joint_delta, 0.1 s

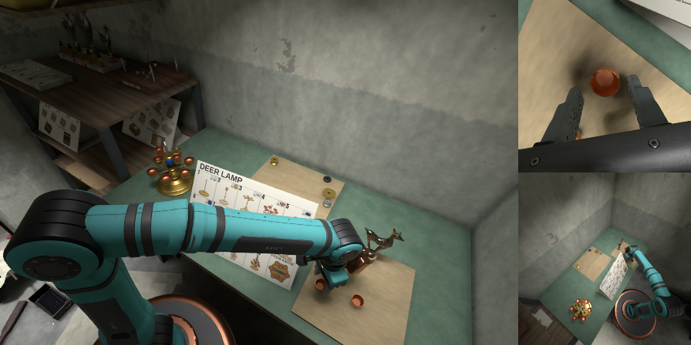R joints 64 -2 115 0 67 -5, 298 -496 60, 0 0 -100, 86 51 0, 49. Camera -76 -372 805, 72 16 -67, 24 -97 2

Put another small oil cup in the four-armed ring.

R500505513500481500500
